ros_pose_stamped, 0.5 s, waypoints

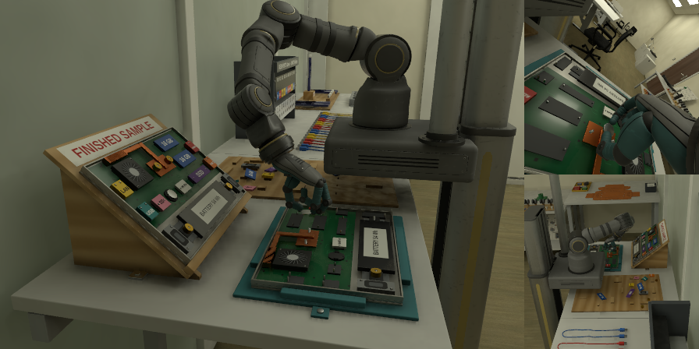R 185 369 821, -1 -2 -100, -96 29 0, 8, tips 15 24 91, 15 52 92, 6 38 53. Base. Camera 91 1098 1124, 22 -93 -30, -97 -23 -1
pose: {position: {x: 0.1853, y: 0.3690, z: 0.8205}, orientation: {x: 0.594, y: -0.805, z: 0.006, w: 0.009}}
gripper: {position: 0.0078}
thumb: {thumb_x: 0.0149, thumb_y: 0.0244, thumb_z: 0.0906}
index: {index_x: 0.0153, index_y: 0.0519, index_z: 0.0919}
middle: {middle_x: 0.0056, middle_y: 0.0376, middle_z: 0.0533}
base: {forward: 0.0000, left: 0.0000, turn_left: 0.000}

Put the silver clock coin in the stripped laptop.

pose: {position: {x: 0.1280, y: 0.4377, z: 0.7924}, orientation: {x: 0.709, y: -0.705, z: 0.006, w: 0.009}}
gripper: {position: 0.0000}
thumb: {thumb_x: 0.0158, thumb_y: 0.0344, thumb_z: 0.0856}
index: {index_x: 0.0169, index_y: 0.0420, index_z: 0.0868}
middle: {middle_x: 0.0055, middle_y: 0.0377, middle_z: 0.0540}
